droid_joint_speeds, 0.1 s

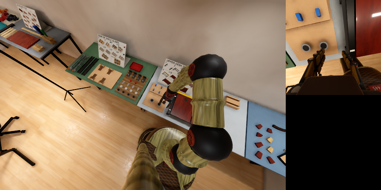R joints -22 22 42 103 6 20 25, 402 160 112, -14 -2 -99, -16 -99 4, 65. Torso joints 425. Base. Camera 31 221 1052, 36 18 -92, 44 -90 0

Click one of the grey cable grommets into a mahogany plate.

[-0.28, 0.09, 0.10, -0.08, -0.42, -0.41, -0.16, 0.51, 0.000, 0.000, 0.000, 0.00]
